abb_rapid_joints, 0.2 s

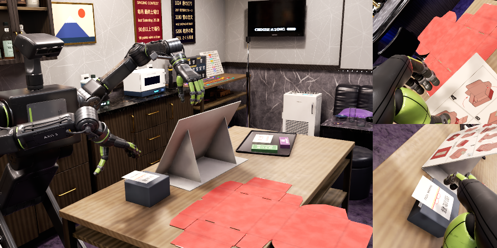R joints 87 22 -76 75 113 -74 -48, 502 9 140, -1 5 -100, -16 99 5, 96, tips 15 -36 107, 21 130 107, 4 130 108, -13 131 105, -30 124 85. L joints -23 129 34 88 118 -59 12, 521 352 315, 1 1 -100, -99 15 -1, 46, tips 15 -16 124, 21 -77 125, 4 -78 125, -12 -78 122, -27 -80 109. Torso joints 346. Base. Camera 1502 -713 592, -66 71 -25, 74 68 -3
T_ROB_R: MoveAbsJ [87.1,21.8,-76.0,75.0,113.4,-74.0,-48.3], vmax, fine, tool0;
T_ROB_R: g_MoveTo 96.0;
T_ROB_R: Set_thumb [15.2,-35.9,106.5];
T_ROB_R: Set_index [21.0,129.8,107.3];
T_ROB_R: Set_middle [3.8,130.5,108.2];
T_ROB_R: Set_ring [-12.7,130.6,104.8];
T_ROB_R: Set_little [-30.4,123.6,85.2];
T_ROB_L: MoveAbsJ [-22.8,129.1,34.1,87.7,117.7,-59.1,11.7], vmax, fine, tool0;
T_ROB_L: g_MoveTo 46.1;
T_ROB_L: Set_thumb [15.2,-16.4,124.2];
T_ROB_L: Set_index [21.0,-77.4,125.3];
T_ROB_L: Set_middle [4.1,-77.6,125.0];
T_ROB_L: Set_ring [-12.4,-78.3,121.7];
T_ROB_L: Set_little [-27.4,-79.6,109.3];
Set_torso [346.3];
Set_base [0.0,0.0,0.0];

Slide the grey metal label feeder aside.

T_ROB_R: MoveAbsJ [87.1,22.0,-76.0,75.3,113.4,-74.0,-48.3], vmax, fine, tool0;
T_ROB_R: Set_thumb [15.2,-36.1,106.4];
T_ROB_R: Set_index [21.0,129.7,107.6];
T_ROB_R: Set_middle [3.8,130.8,108.6];
T_ROB_R: Set_ring [-12.6,130.7,104.7];
T_ROB_R: Set_little [-30.9,125.1,83.0];
T_ROB_L: MoveAbsJ [-22.6,129.2,34.1,88.0,117.7,-59.2,11.9], vmax, fine, tool0;
T_ROB_L: g_MoveTo 45.8;
T_ROB_L: Set_thumb [14.7,-16.1,123.6];
T_ROB_L: Set_index [20.9,-77.6,125.3];
T_ROB_L: Set_middle [4.1,-77.0,124.2];
T_ROB_L: Set_ring [-12.5,-78.5,121.6];
T_ROB_L: Set_little [-27.3,-80.0,108.7];
Set_base [11.3,46.8,0.1];
